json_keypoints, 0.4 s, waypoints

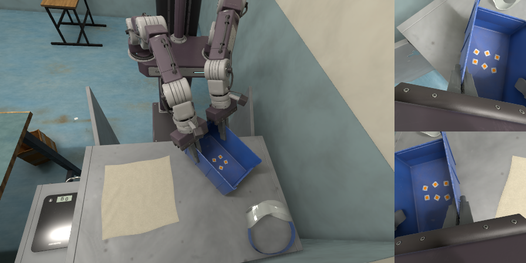R 649 6 987, 37 28 -88, 56 -83 -3, 3. L 568 125 987, 40 25 -88, 56 -83 2, 3. Camera 870 -110 1570, -48 19 -86, 14 98 14
{"right": {"points": [604.7, -28.0, 1093.0, 642.9, 15.3, 987.2, 655.8, -3.6, 986.6]}, "left": {"points": [520.1, 95.3, 1093.1, 574.0, 115.4, 987.2, 561.1, 134.4, 986.7]}}

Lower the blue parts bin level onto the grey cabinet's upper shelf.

{"right": {"points": [438.3, -55.6, 1103.0, 489.6, -28.1, 997.6, 495.0, -47.4, 997.1]}, "left": {"points": [396.9, 88.9, 1103.4, 454.9, 91.8, 997.9, 449.5, 111.0, 997.3]}}
